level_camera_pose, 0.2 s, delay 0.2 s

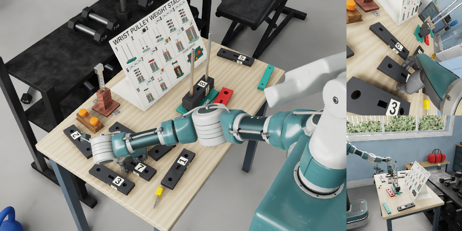R -136 1093 757, 9 100 -4, 55 -1 83, 56, tips 14 11 124, 24 82 125, 6 82 126, -10 40 66, -21 39 60. Base. Camera 1108, 0 75 67, 100 0 0
R466773439509600496555499583056t500500500i500500500m500500500r500500500l500500500 B500500500

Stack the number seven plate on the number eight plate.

R466773439509600497555498583050t501504500i500496500m500496500r500500499
